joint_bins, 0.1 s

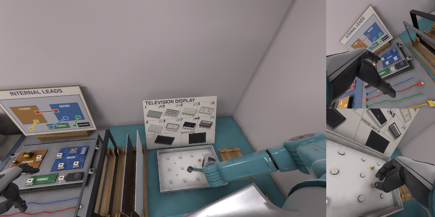R joints 29 53 -92 104 -1 -76 133, 285 -329 36, 1 1 -100, 69 -72 0, 12, tips 13 34 124, 24 61 125, 6 61 125. L joints -10 43 4 127 32 -74 23, 374 348 246, 0 0 -100, -100 0 0, 96, tips 15 12 123, 21 -106 124, 4 -106 125. Torso joints 511. Base. Head -20 45. Camera 95 -27 751, 67 -25 -70, -35 -94 0

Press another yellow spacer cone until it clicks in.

128 127 128 127 128 128 128 38 129 127 128 128 128 128 128 128 128 128 128 128 128 128 128 128 255 128 128 128 128 128 128 128 128 128 128 128 128 128 128 128
